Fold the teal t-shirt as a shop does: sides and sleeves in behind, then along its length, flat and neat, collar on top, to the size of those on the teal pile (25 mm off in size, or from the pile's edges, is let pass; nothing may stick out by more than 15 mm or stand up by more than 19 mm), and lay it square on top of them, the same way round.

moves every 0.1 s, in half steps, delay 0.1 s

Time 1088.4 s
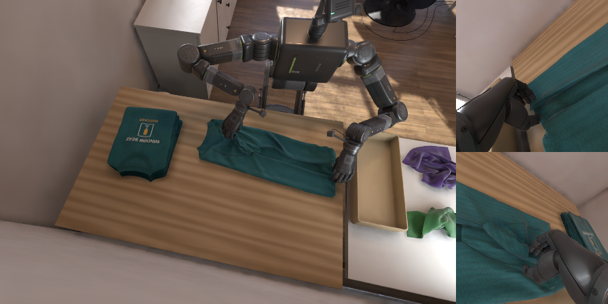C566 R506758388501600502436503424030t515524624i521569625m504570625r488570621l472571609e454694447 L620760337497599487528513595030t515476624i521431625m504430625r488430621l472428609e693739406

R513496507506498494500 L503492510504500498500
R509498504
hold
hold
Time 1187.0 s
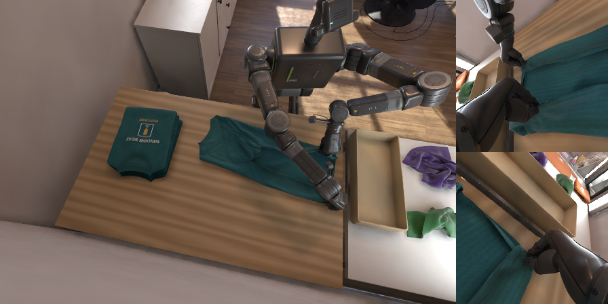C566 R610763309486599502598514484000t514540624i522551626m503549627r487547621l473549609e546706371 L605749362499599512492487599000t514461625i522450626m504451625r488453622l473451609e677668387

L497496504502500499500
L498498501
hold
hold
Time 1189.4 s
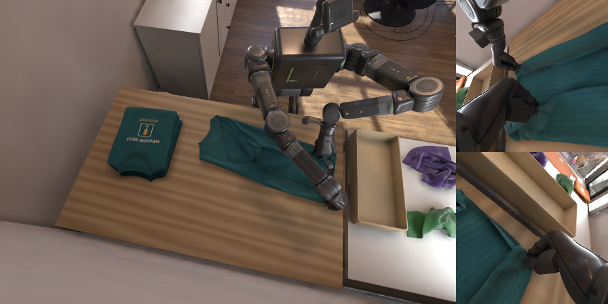C566 R610763309486599502598514484000t514540624i522551626m503549627r487547621l473549609e546706371 L599754360500600507496493600000t514461625i522450626m504451625r488453622l473451609e671671382

L489516492491502500500
L490516494491502500500
L493514495
L493510495496502500500e493504495
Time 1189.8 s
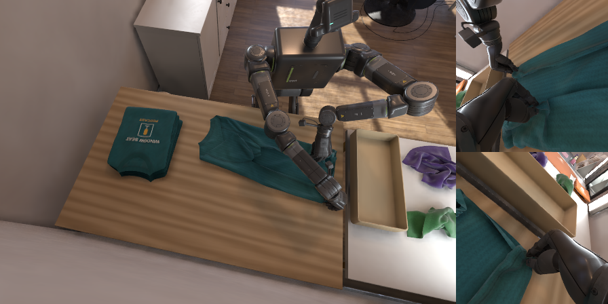C566 R610763309486599502598514484000t514540624i522551626m503549627r487547621l473549609e546706371 L597758358500600501498499600000t514461625i522450626m504451625r488453622l473451609e668675380

hold
hold
hold
hold
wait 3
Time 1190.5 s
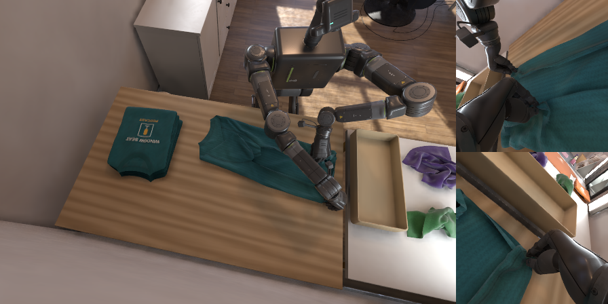C566 R610763309486599502598514484000t514540624i522551626m503549627r487547621l473549609e546706371 L597759357500600500499500600000t514461625i522450626m504451625r488453622l473451609e667675379

L502502499t505466483i497519491m501507496r500498500l499498500
L504504498t502485493i499503497m500495499r500492500l498490501
L504504498t501509499i499485500m500486500r499482501l498480501
L503500496t500518500i500480500m500482500r500480501l500478500
L502498495t501523501i499480500m501485500r500486500l501486499
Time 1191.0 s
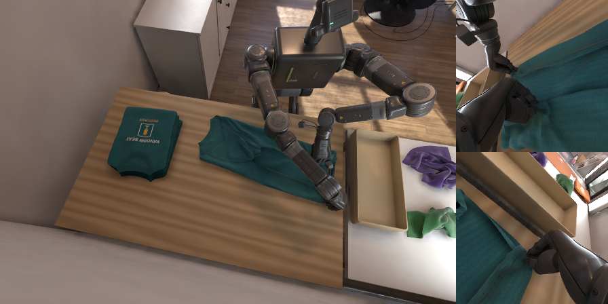C566 R610763309486599502598514484000t514540624i522551626m503549627r487547621l473549609e546705371 L598760357500600500499500600000t514460623i521446625m504445625r487445622l471441610e668676379

L501498493t500513500i500489499m500489500r501491499l501493499
L501498493t500504500i499497499r500494499l501497499
L499496494r500496500
L499496494
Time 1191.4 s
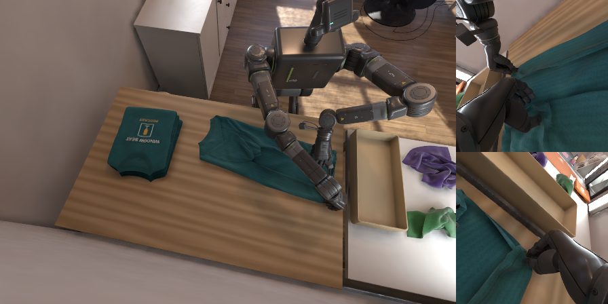C566 R610763309486599502598514484000t514540624i522551626m503549627r487547621l473549609e546705371 L598760355500600500499500600037t515480624i521427625m504428625r488429622l472426609e669676380

L499496494
L500494496
L502492499500498500500
L501484502500494500500
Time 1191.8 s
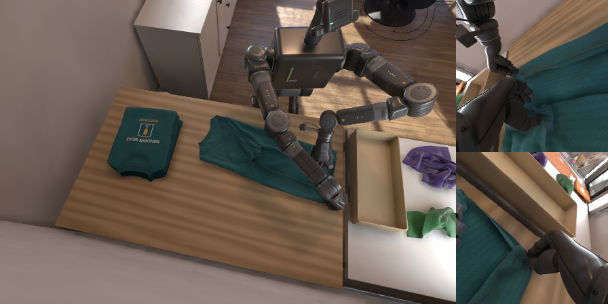C566 R610763309486599502598514484000t514540624i522551626m503549627r487547621l473549609e546705371 L599760353500600500499500600037t515479624i521428625m504427625r487427622l473426609e669676380

L501474502500492500500
L499466503499492498500
L502464504499492498500e498472508
L502464504500494500500
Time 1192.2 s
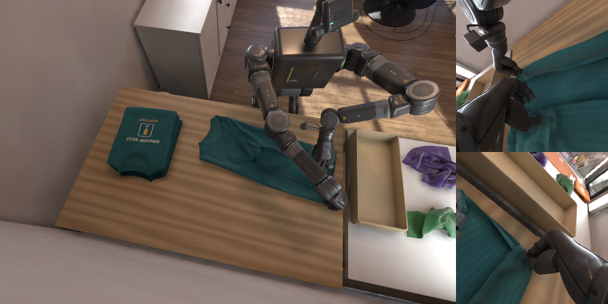C566 R610763309486599502598514484000t514540624i522551626m503549627r487547621l473549609e546705371 L599754353500600500493500600037t515479624i521428625m504427625r487427622l473426609e669672381

L502466504500492500500
L505474504500486500500
L507480505500480500500
L508484507500476500500
